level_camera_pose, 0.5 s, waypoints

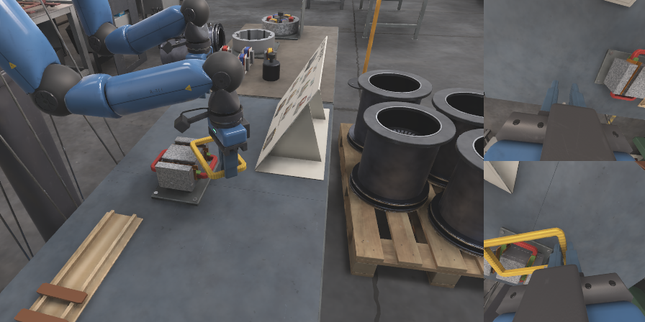R -41 448 571, 0 100 0, 42 0 -91, 11. L -128 416 912, 0 100 0, -24 0 -97, 25. Base. Camera 583, -2 60 80, 100 3 0
R490612393500600500542500409011 L468604478500600500476500403025 B500500500

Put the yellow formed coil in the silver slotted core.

R480610412498600501587502451000
